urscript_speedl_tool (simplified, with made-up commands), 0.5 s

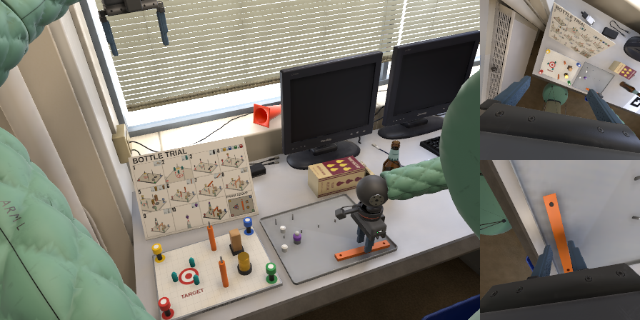R 309 806 725, -1 100 0, -24 0 97, 31. L -252 170 805, 0 100 0, 89 0 46, 110. Base. Camera 1585, -5 54 84, 100 10 0

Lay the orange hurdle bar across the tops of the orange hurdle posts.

right: speedl(in_tool([0.003, 0.001, 0.001, 0.00, 0.00, 0.00]), a=5)
right: rq_move(183)
left: speedl(in_tool([0.001, 0.000, 0.000, 0.00, 0.00, 0.00]), a=5)
left: rq_move(0)
set_base([0.000, 0.000, 0.000])
